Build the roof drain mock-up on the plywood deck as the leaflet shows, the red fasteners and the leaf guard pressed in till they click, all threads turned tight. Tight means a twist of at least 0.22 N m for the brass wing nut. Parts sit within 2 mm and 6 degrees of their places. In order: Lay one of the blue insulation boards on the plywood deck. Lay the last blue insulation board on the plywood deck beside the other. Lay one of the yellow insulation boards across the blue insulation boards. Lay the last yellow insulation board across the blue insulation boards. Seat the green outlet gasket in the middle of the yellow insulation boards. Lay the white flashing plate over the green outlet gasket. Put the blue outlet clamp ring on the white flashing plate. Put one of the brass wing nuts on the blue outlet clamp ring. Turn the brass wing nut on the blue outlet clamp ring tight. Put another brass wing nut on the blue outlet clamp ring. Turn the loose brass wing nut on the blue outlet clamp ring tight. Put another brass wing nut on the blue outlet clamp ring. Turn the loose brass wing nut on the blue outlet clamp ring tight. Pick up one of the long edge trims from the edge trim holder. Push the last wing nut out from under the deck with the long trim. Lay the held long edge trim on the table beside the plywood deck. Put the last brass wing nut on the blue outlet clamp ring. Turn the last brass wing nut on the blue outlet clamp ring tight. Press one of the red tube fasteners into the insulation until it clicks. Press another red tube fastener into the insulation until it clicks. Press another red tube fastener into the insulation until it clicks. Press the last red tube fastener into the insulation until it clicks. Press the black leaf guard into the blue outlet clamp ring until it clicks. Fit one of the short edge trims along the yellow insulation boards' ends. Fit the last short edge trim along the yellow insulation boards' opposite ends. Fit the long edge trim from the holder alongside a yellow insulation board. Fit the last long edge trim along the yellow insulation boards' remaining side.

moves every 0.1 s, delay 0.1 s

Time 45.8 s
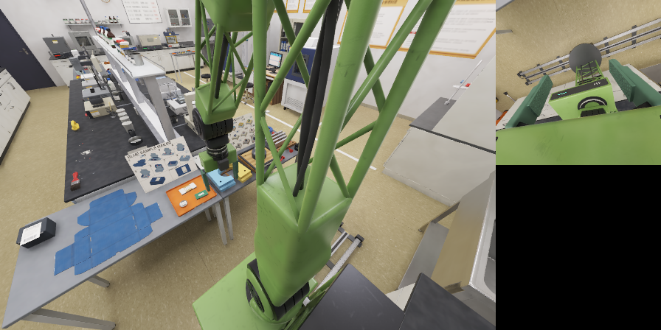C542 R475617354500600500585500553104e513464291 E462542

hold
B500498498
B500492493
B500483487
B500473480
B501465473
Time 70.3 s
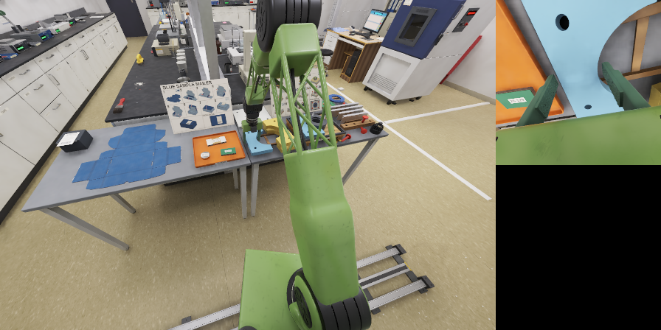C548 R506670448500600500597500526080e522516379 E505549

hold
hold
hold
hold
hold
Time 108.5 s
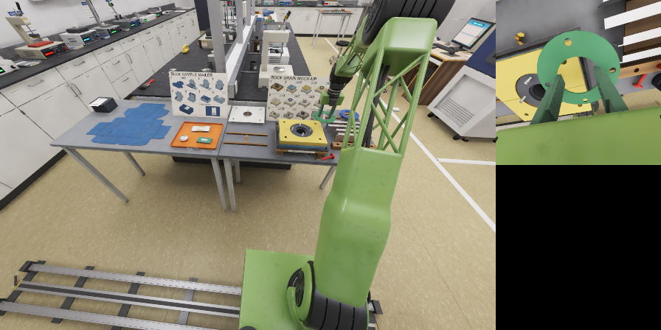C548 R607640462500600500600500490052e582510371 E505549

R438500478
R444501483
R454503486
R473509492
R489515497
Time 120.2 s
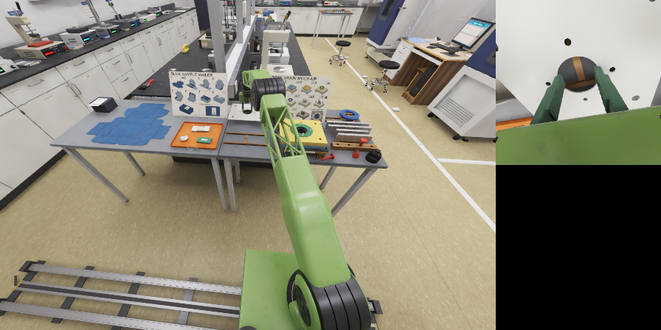C549 R499666524500600500600500490052e520573414 E505549

R497463461
R497460457
R498456458
R499452463
R514463468
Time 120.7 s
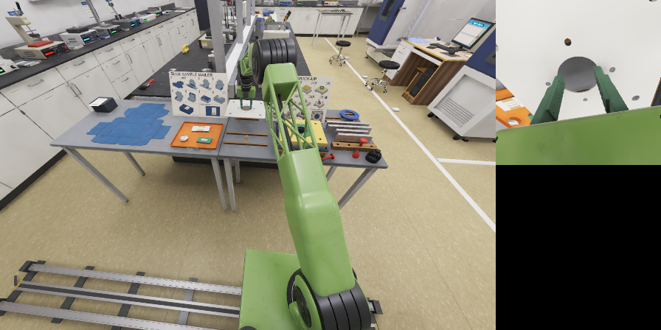C549 R498644503500600500600500490052e520540397 E505549

R537480469
R555494469
R560497468
R559498468
R559498468
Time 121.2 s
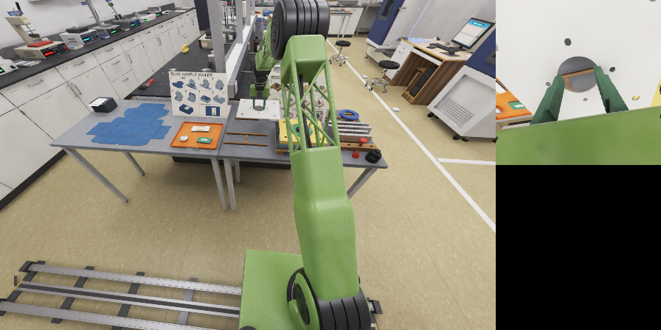C549 R524640485500600500600500490052e535520384 E505549

R559498468
R558498467
R558498468
R559498468
R559498468
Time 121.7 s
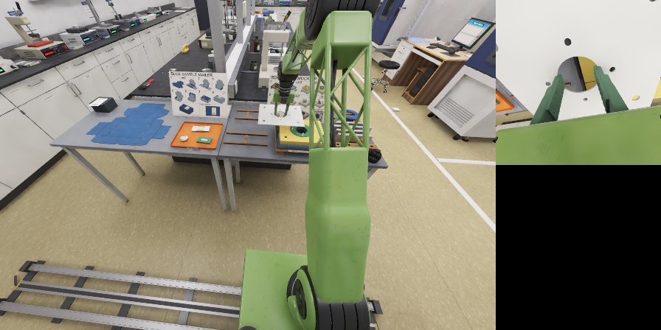C549 R556640467500600500600500490052e553509374 E505549

R558498468
R552501471
R543504476
R527509485
R511514494
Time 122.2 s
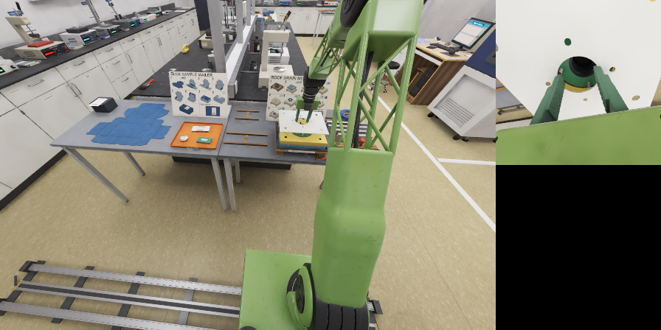C548 R580642454500600500600500490052e567503367 E505549

R502513499
R500506500
hold
hold
hold
hold
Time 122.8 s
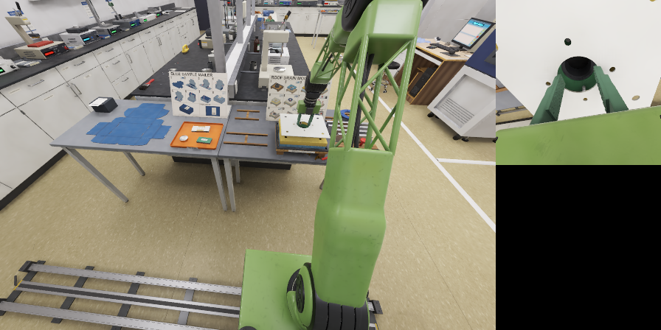C549 R581646453500600500600500490052e568505368 E505549

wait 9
R500504500
R499510500
R499512501
R500510500
R500509500
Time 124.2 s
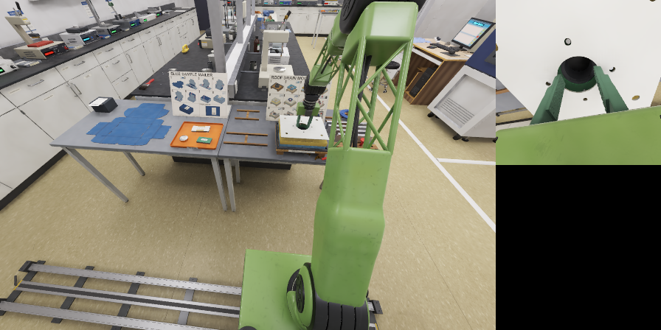C549 R581650453500600500600500490052e568507371 E505549

R500509500
R500507500
R500504499
R500501499
hold
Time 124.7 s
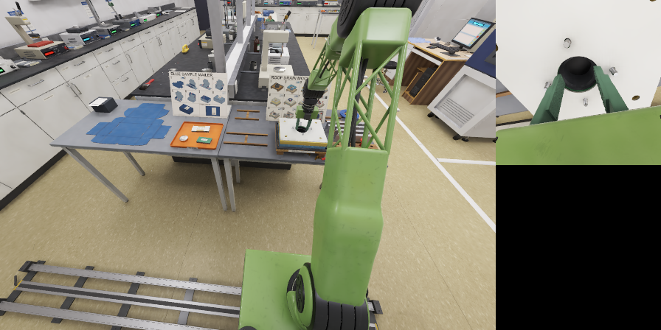C549 R581654453500600500600500490052e568509373 E505549

R500499500500500500490
R500499500500500500490
R500499500500500500490
hold
hold
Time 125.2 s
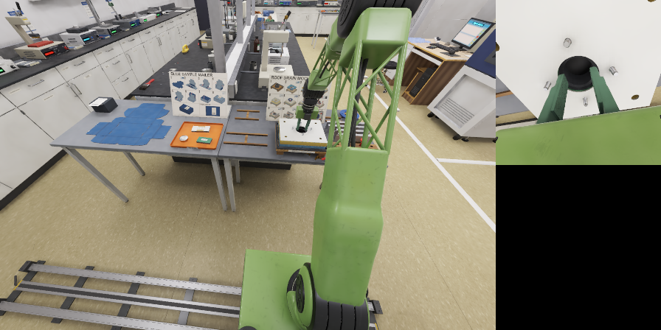C549 R581654453500600500600500490039e568509373 E505549

hold
R500487500
R500474500
R500470499
R500478500
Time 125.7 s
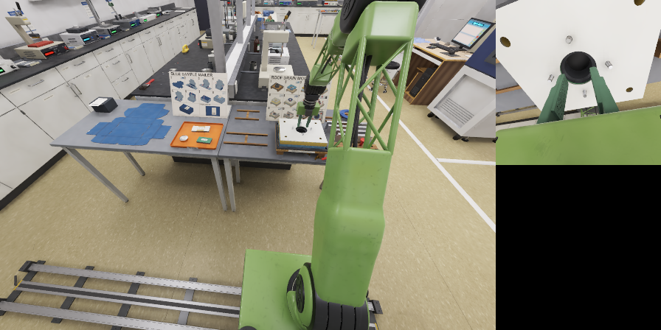C548 R581645453500600500600500490039e567505368 E505549

R500487501
hold
hold
hold
hold
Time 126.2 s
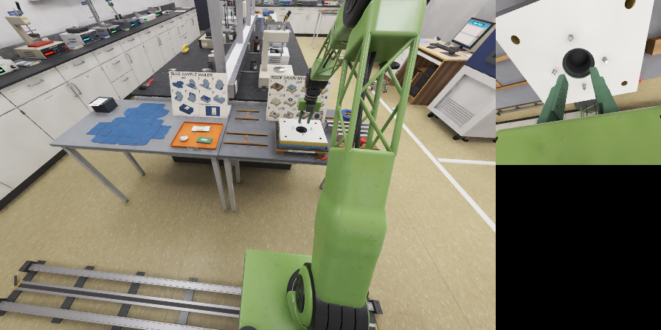C548 R581642453500600500600500490039e567503367 E505549

B500496501
B500488504
B500478507
B499469509
B499461511
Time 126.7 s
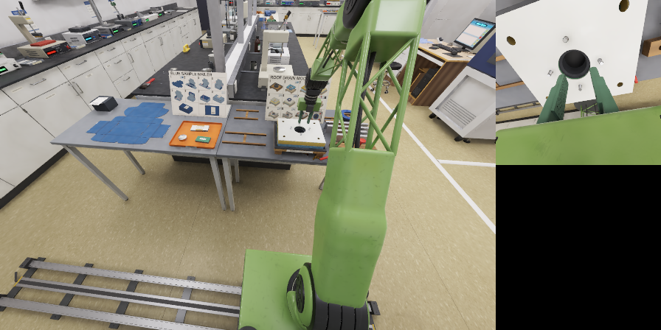C549 R581642453500600500600500490039e567503367 E505549

B500454513
B499448515
B497443517
B497439518
B496436519
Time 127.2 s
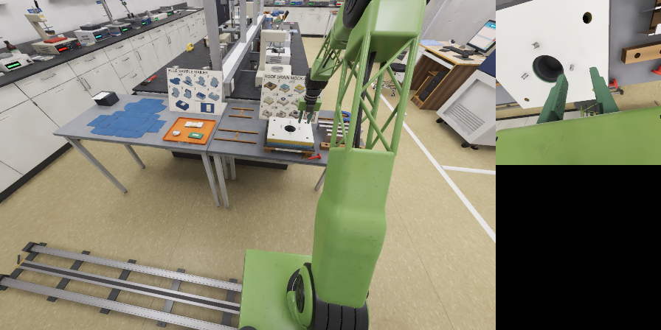C548 R581642453500600500600500490039e567503367 E505549

B494435519
B494435519
B494436519
B493439518
B492443517
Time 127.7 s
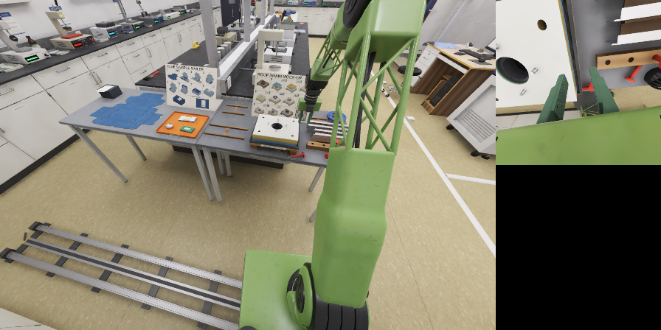C549 R581642453500600500600500490039e565504367 E505549

B492448516
B492454514
B493461512
B494468509
B495477507
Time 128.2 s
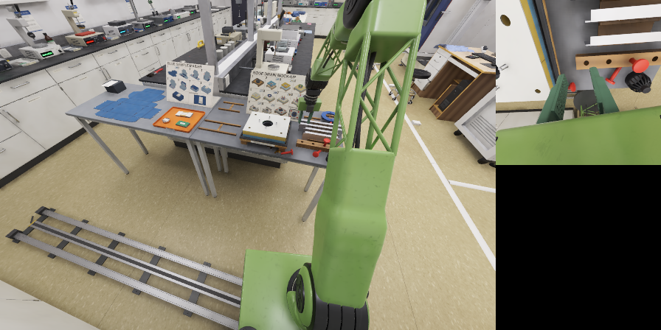C549 R581642453500600500600500490039e567504367 E505549

B497486504
hold
hold
hold
hold
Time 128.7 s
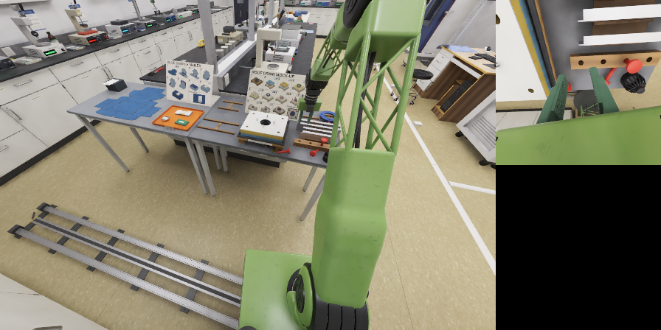C549 R581642453500600500600500490039e567503367 E505549

hold
hold
R509502508500501500506
R519504518
R530507529501502500500
R537507537502503499500
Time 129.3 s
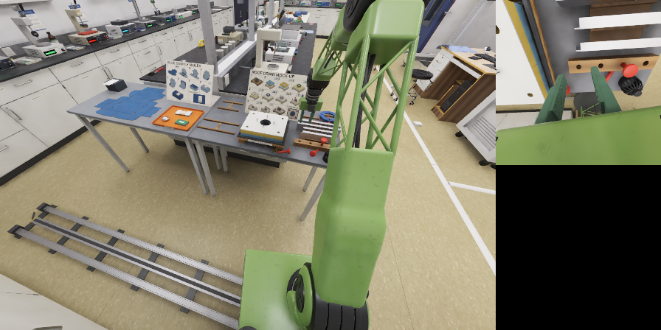C549 R586643458500600500599500489045e571508371 E505549

R543509542502504499500
R544510543502504500500
R545509543502504500500
R546510544502504499500
R546511545502503499500
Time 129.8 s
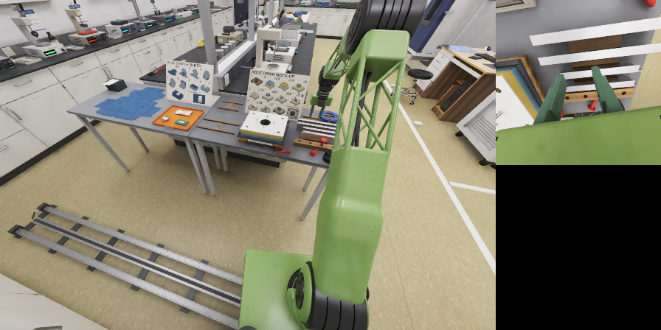C548 R610648481500600502598500482045e585527386 E505549

R545510544502503499500
R545509544502504499500
R544509544502504500500
R544510542503504500500
R542510540503503499500
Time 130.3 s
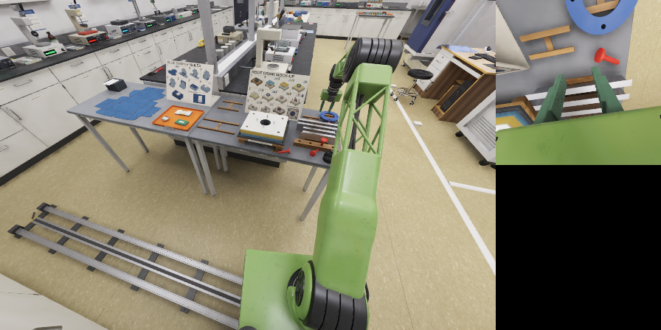C549 R634653504501600505597500475045e600554400 E505549

R536508536502503499500
R532507532
R525505525502502499500
R518504518
R510502510501501500500
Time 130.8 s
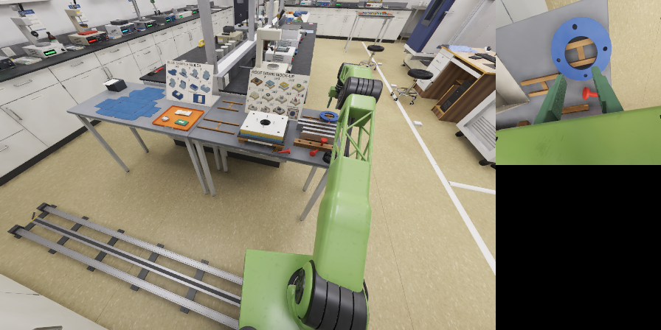C549 R651656521502600507596500471045e609583409 E505549

R504502505
hold
hold
hold
hold
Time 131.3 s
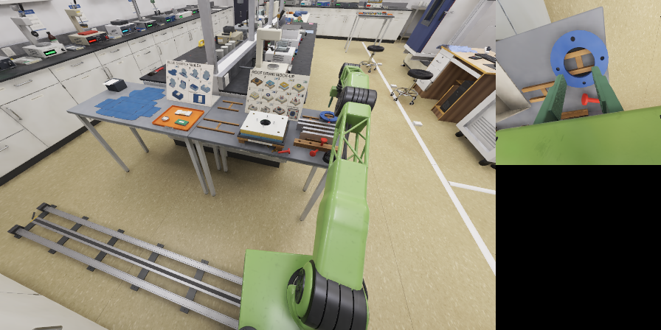C549 R653657523502600508596500470045e610587410 E505549

hold
hold
R500510500
R500520500
R500528500
R500529499501500499500
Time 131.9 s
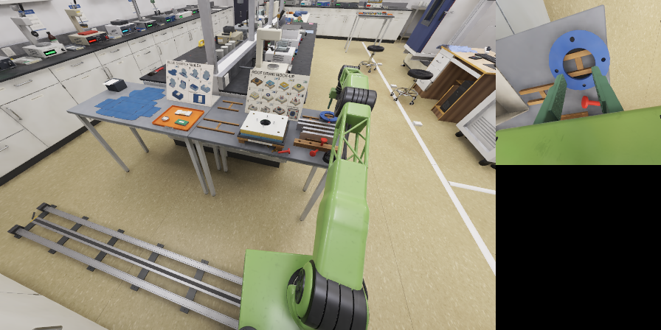C549 R653663523502600508596500470045e610589411 E505549

R500526499
R499519500
R500515500
R500512500
R500506500
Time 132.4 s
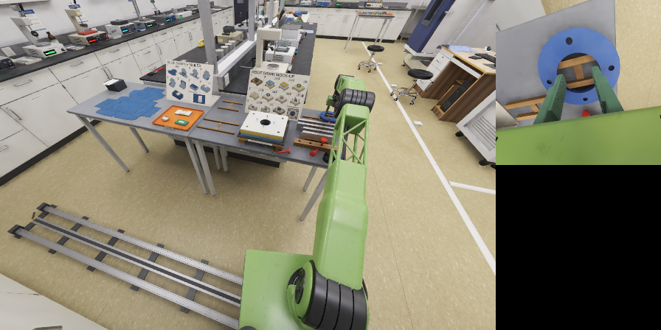C549 R653674522503600508596500470045e610590411 E505549

R500502500500500500524
R500498500
hold
R500499500
R500498500
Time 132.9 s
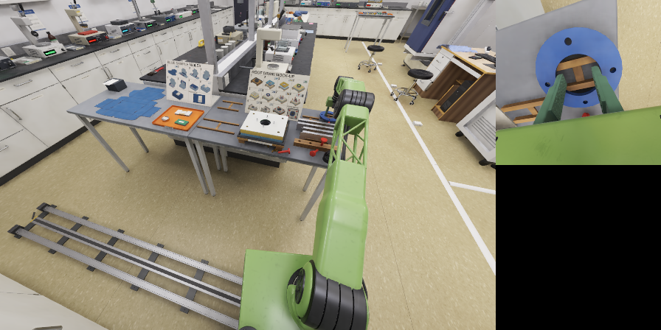C548 R653675523503600508596500470045e610590411 E505549

R500492500
R500487500
R500490500
R500496500
hold
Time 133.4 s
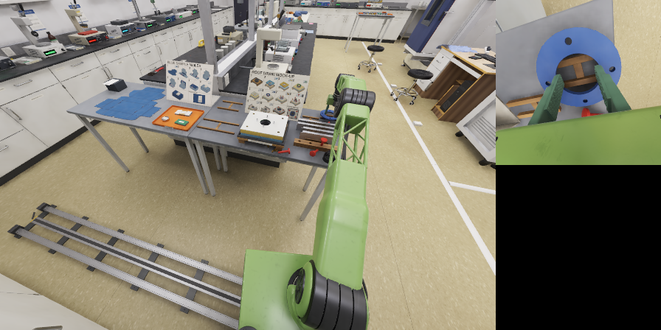C548 R653671523503600508596500470056e610589411 E505549

hold
hold
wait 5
R500486500
R499470499
R497451498
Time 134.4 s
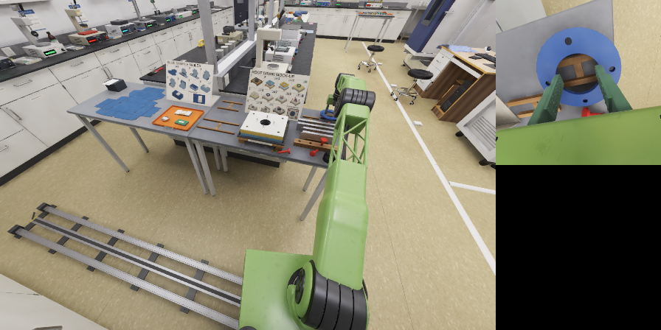C549 R653667522503600508596500470057e610586410 E505549

R493443497
R480454492
R467471487
R458482484
R451490480
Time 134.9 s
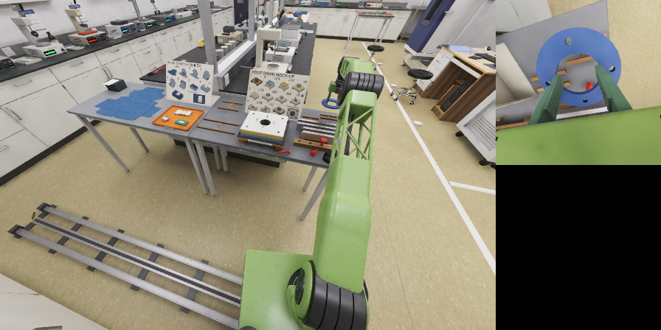C549 R642646518503600509596500470057e601563404 E505549

R444496477
R438498475
R437498474
R437498473
R436498474
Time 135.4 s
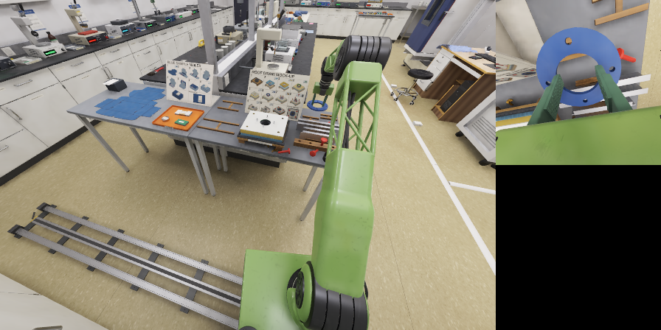C549 R610644506503600509595500470057e581537394 E505549

R436499474
R436499474
R437499474
R437499474
R436499474499500501500
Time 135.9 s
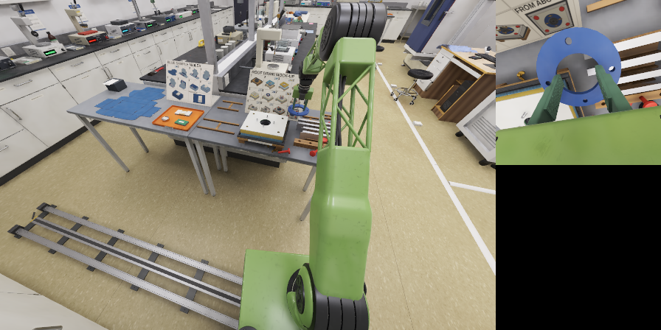C549 R576644492503600509596499470057e561522386 E505549

R436498474
R436499475
R438499475
R444499477
R453499480
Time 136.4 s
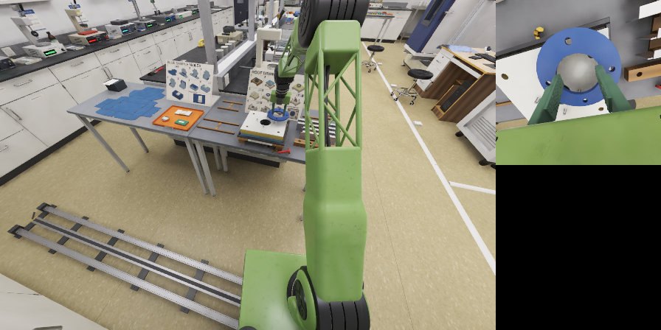C549 R541644478503600508595500470057e543513378 E505549

R466499486
R478499491
R490499496
R497500499
hold
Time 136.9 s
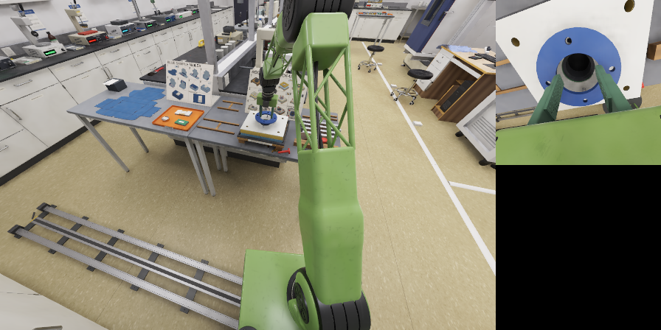C549 R528644473503600508595500470057e536511376 E505549

hold
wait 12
R500500500
R500504500
R500509500
R500511500
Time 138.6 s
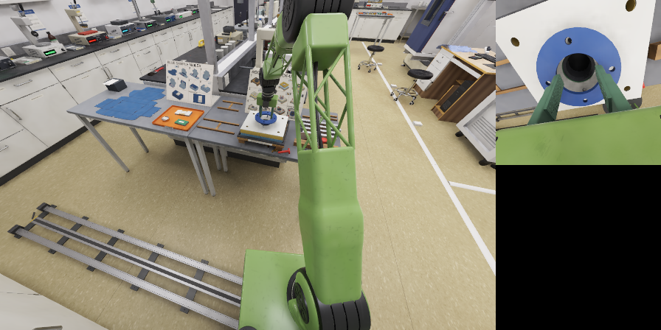C548 R528646473502600508595500470057e536512377 E505549

R500509500
R500507500
R500507500
R500507500
R500506500
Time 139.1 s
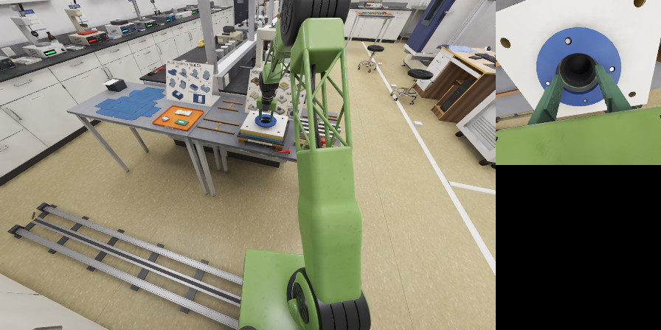C549 R528651473502600508595500470057e536514379 E505549

hold
hold
hold
R500500500500499500490
R500499500500499499490
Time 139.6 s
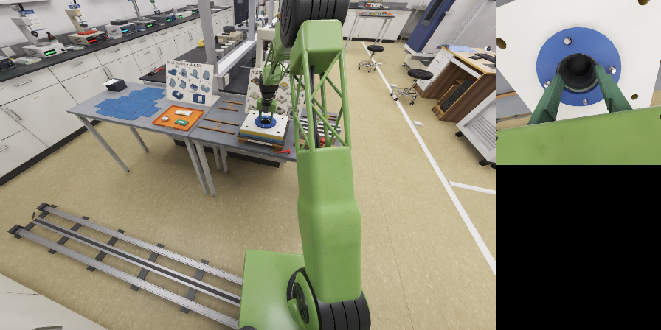C549 R528652473503600508596500471056e536515379 E505549

R500499500500500500490
R500500500500500500497
hold
hold
hold
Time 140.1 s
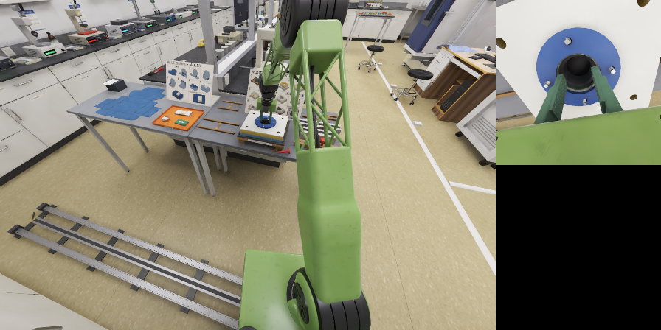C549 R528652473503600508596499471044e536515379 E505549

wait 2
R500489499
R501479495500501500460
R505480477500501500460
R510490458500500499460
R513496445501500498469
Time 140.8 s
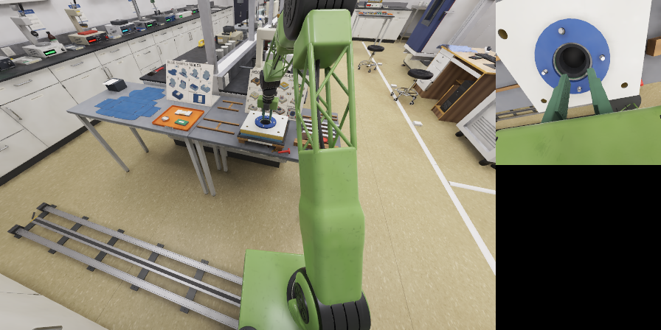C549 R530645463504600508596499471017e537506371 E505549

R514499441501500498500
R515501440500500498500
R515505442500500498500
R511518453500500497500
R508533469
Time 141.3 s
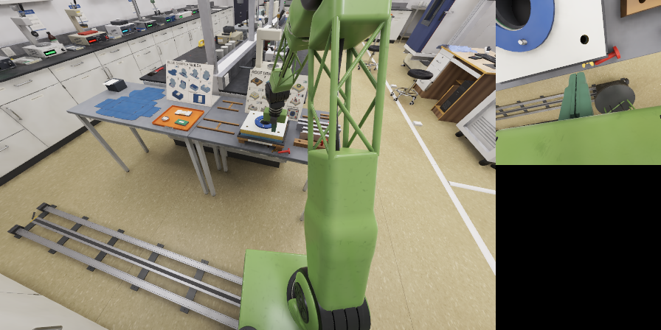C548 R537648433508599511595496471000e539494356 E505549

R504542485500501498500
R502540494
R500531499500500499500
R501522501
R500510500
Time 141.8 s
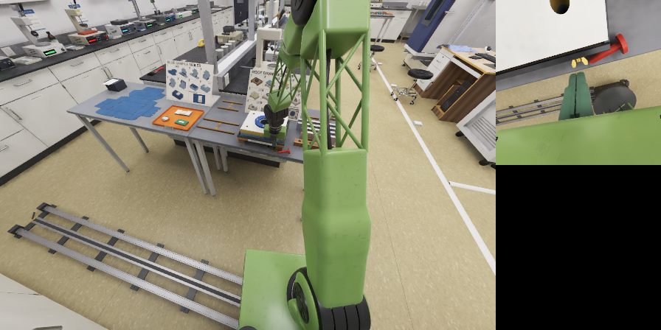C549 R538667429510599511595494470000e538503367 E505549

R500503500
R500500500
hold
hold
hold
hold
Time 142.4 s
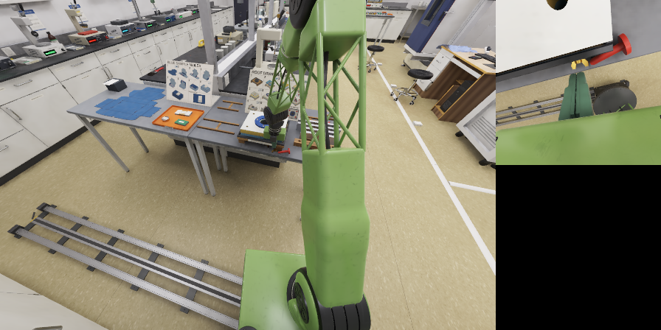C548 R538667429510599511595494470000e538503367 E505549

R500491497
R501483492
R502485477
R502495466
R501499468
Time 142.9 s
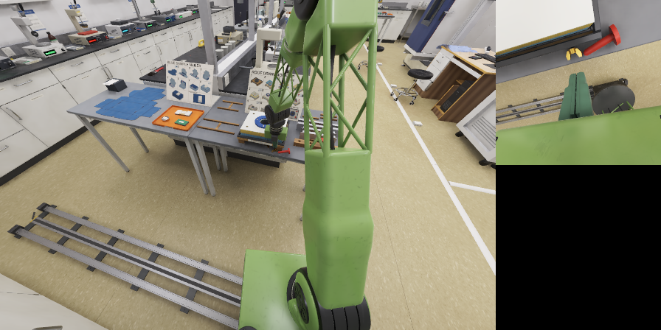C549 R539663420510599511595494470000e538497360 E505549

R501500477
R501501489
hold
R500500500
hold
B501501500
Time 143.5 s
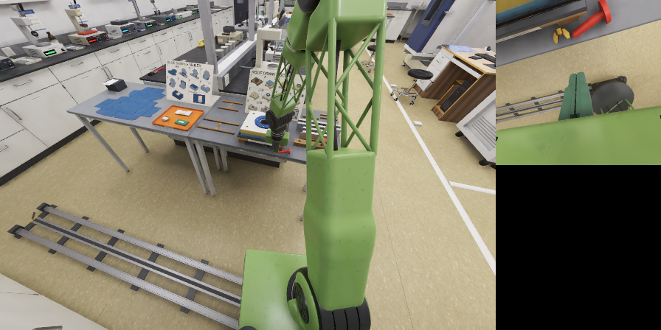C548 R539663414510599511595494470000e538496358 E505549

B501503498
R500500500 B501508494
B503515490
B505521486
B505527482
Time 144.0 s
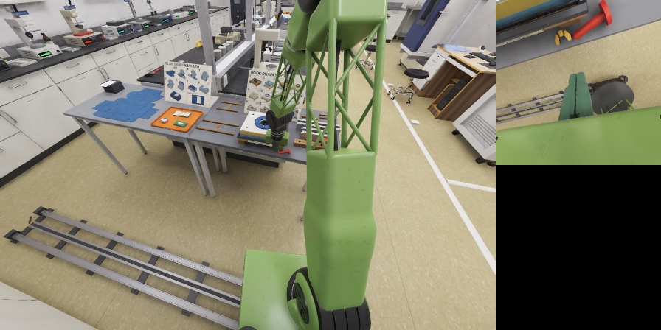C549 R539663414510599511595494470000e539495357 E505549

B506532478
B507538474
B506543471
B506548468
B505553465
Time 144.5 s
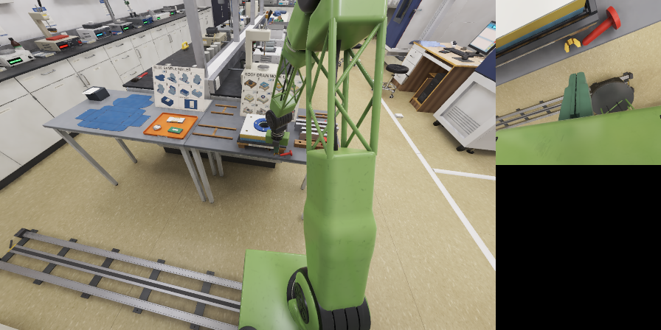C548 R539662414510599511595494470000e538495358 E505549

B504558462
B504561460
B502564459
B499566457
B497568456
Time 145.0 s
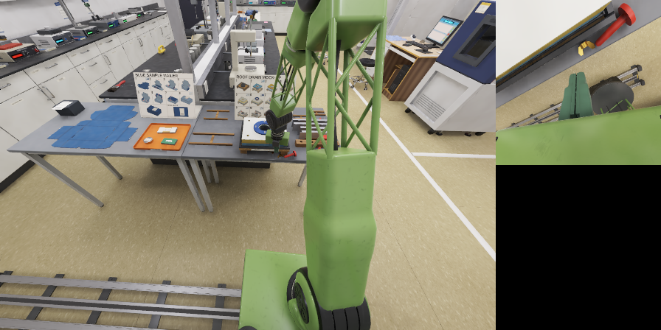C548 R539662414510599511595494470000e539495358 E505549

B495569455
B492569455
B490568456
B488567457
B486565457
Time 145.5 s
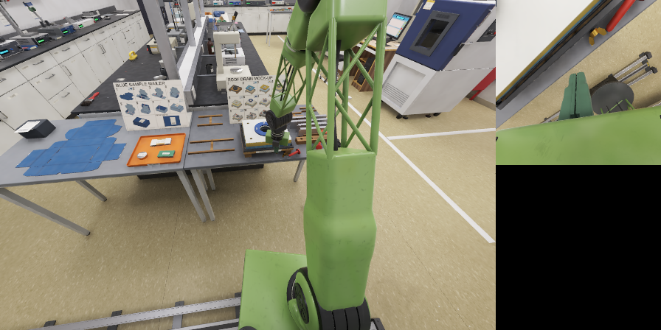C549 R539663414510599511595494470000e539496357 E505549

B485563458
B483559460
B482555462
B482550465
B482546468
